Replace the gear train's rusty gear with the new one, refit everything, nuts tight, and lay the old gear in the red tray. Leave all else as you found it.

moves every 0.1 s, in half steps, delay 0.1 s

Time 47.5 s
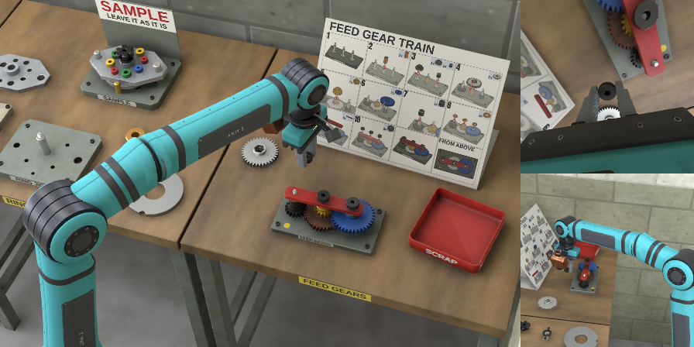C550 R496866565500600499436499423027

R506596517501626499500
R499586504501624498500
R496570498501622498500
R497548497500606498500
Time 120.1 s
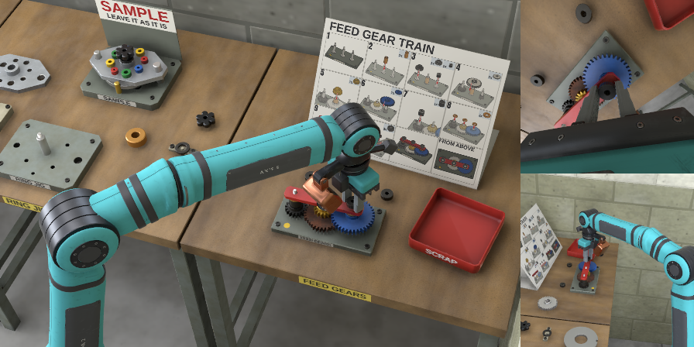C550 R519866533500600500560500420027

R498496499500408500500
R497496500500376500500
R497496500502364499500
R497496499502362499500
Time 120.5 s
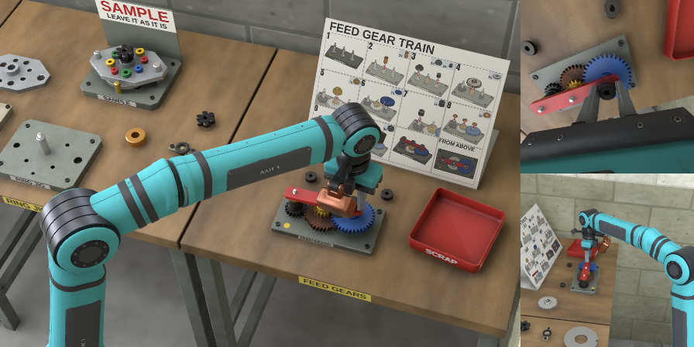C550 R519866533500600500593500462027

R498496499502362499500
R498496498500362500500
R498496500500362500500
R498496499500362500500
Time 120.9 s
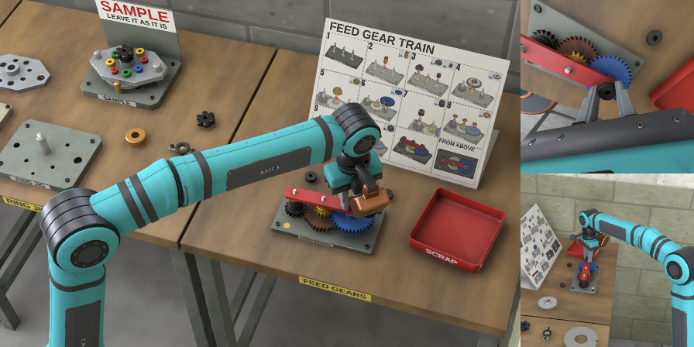C550 R519866533500600500590500543027

R498496499501362498500
R497496500501362499500
R497496499502360499500
R497496499500360500500
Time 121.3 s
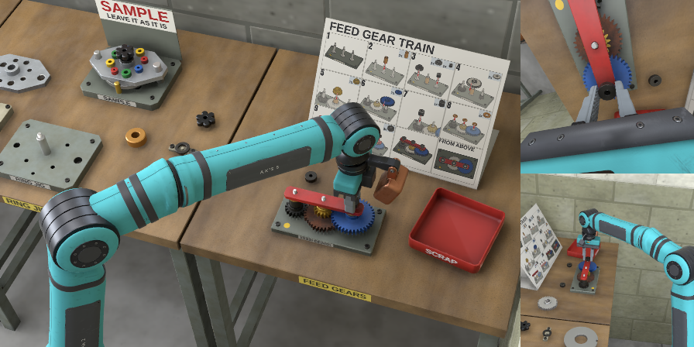C550 R519866533500600500528500596027

R498496500500362500500
R498496500502362500500
R498496500502362500500
R498496499502362501500
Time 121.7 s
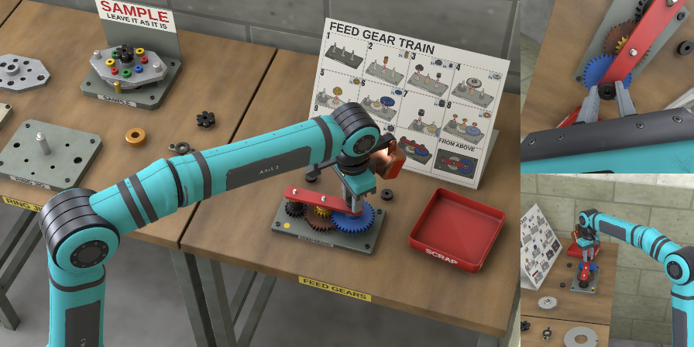C550 R519866533500600500448500585027

R498496499500362500500
R497496500500362500500
R498496501500360500500
R498496501501360502500
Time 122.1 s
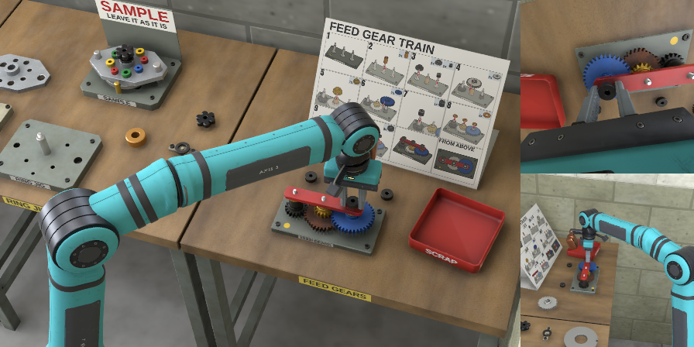C550 R519866533500600500402500518027

R498496500500362502500
R498496500502362500500
R498496499502362501500
R497496501500362500500
